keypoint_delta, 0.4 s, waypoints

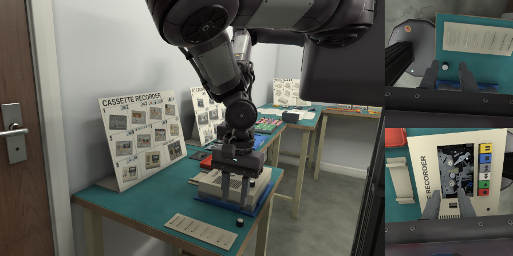R 150 301 798, 6 99 11, 88 0 -47, 29. L 110 306 554, 0 100 0, -88 0 48, 34. Base. Camera 1183, 1 24 97, 100 -3 0

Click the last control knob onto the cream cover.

R473509615494502490494502490 L529522533498499502498501502 B500500500
